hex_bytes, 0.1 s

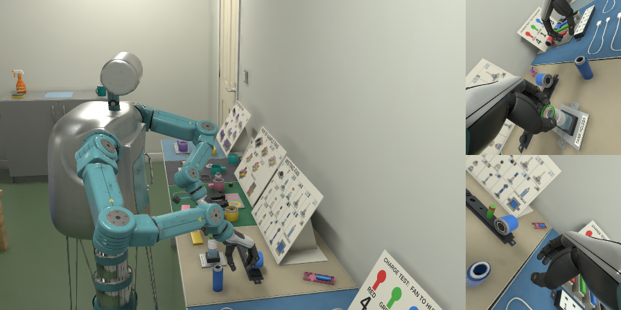R 39 787 1193, 0 100 0, 96 0 27, 28, tips 16 25 124, 24 68 125, 6 68 125. L -57 805 1424, 0 100 0, -94 0 34, 27, tips 16 -24 125, 24 -66 126, 6 -67 125. Base. Camera 920, 1 34 94, 100 -2 0

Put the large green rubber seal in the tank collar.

800800800800800800B468008008008008008008008008007F480C801800800800E03800800800800800800800800800800800800
